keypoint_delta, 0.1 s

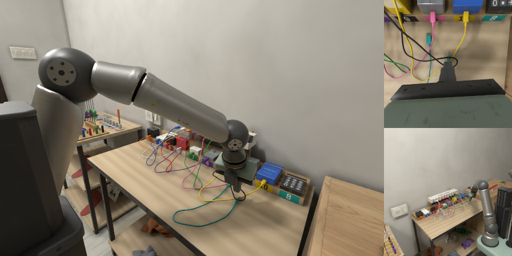R 153 356 472, 22 93 31, 82 0 -57, 0. Base. Camera 423, 1 31 95, 100 -2 0

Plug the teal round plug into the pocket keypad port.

R491499489499502498499502498
